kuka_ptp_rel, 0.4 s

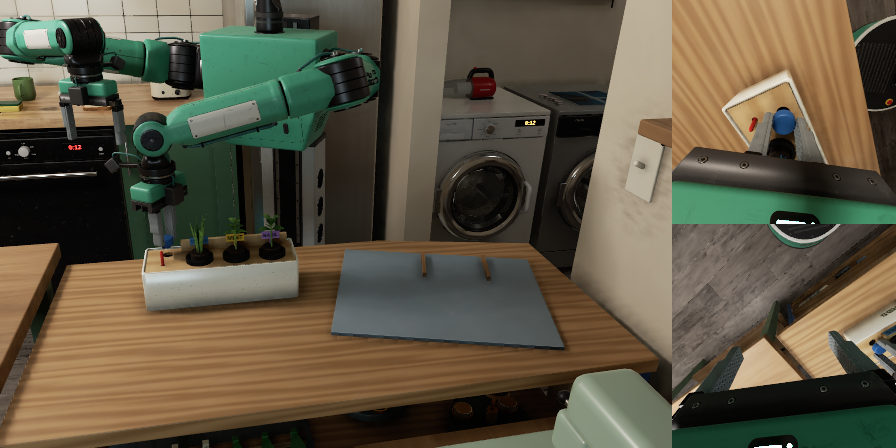R joints 108 50 -92 111 -75 97 -118, 525 -228 270, 0 0 -100, 0 100 0, 110. L joints 100 11 -109 75 -76 77 -36, 658 0 123, 0 1 -100, -99 13 0, 28. Torso joints 647. Base. Camera 1609 607 643, -88 -24 -41, -27 96 2

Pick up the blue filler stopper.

L: PTP_REL {A1 -0.16, A2 -0.03, A3 -0.08, A4 -0.01, A5 -0.12, A6 -0.14, A7 0.04}
L: GRIP(26.0)
